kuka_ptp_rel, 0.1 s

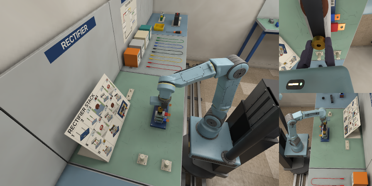R joints 29 4 52 103 -30 89 -99, 415 133 1032, 0 0 -100, -99 -13 0, 28. Torso joints 359. Base. Camera 414 634 1684, 18 -66 -73, -97 -24 -3

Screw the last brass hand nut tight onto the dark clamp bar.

PTP_REL {A1 -1.28, A2 0.22, A3 -0.94, A4 -0.24, A5 -0.06, A6 0.02, A7 10.72}
GRIP(0.0)
